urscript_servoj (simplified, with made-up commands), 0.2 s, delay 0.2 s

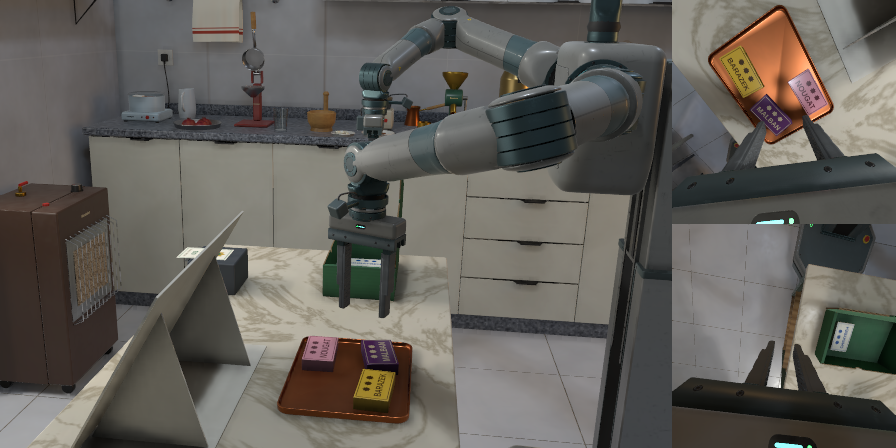R joints 115 45 -126 114 -81 67 59, 551 -259 202, 0 0 -100, -6 100 0, 35. L joints 94 71 -112 119 -98 73 119, 481 411 110, 0 -1 -100, 94 -34 1, 68. Torso joints 774. Base. Camera 341 1572 595, 16 -95 -28, -99 -17 2
right: servoj([2.0028, 0.7782, -2.1911, 1.9932, -1.4066, 1.1741, 1.0284])
right: rq_move(186)
left: servoj([1.6420, 1.2349, -1.9485, 2.0784, -1.7077, 1.2797, 2.0816])
left: rq_move(119)
set_torso([0.774])
set_base([0.000, 0.000, 0.0000])

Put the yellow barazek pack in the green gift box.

right: servoj([2.0030, 0.7770, -2.1907, 1.9910, -1.4054, 1.1753, 1.0272])
left: servoj([1.6189, 1.4344, -1.9549, 1.9753, -1.6992, 1.2614, 2.0709])
set_base([0.000, 0.000, -0.0002])
